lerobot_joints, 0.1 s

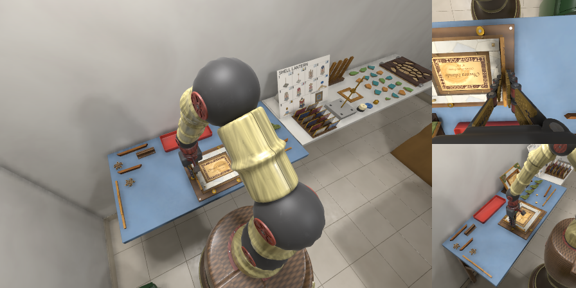R joints -4 4 40 109 0 26 9, 456 28 70, 0 0 -100, 9 100 0, 8. Torso joints 267. Base. Camera 39 155 899, 50 -30 -81, -52 -86 0
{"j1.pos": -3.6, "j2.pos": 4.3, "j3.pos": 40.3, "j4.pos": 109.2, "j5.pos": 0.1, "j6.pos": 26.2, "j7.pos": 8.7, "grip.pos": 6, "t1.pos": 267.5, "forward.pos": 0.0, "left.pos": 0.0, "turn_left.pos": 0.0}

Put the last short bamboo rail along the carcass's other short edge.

{"j1.pos": -3.6, "j2.pos": 4.2, "j3.pos": 40.5, "j4.pos": 109.4, "j5.pos": 0.3, "j6.pos": 25.7, "j7.pos": 8.6, "grip.pos": 0, "t1.pos": 267.5, "forward.pos": 0.1, "left.pos": 0.1, "turn_left.pos": 0.0}
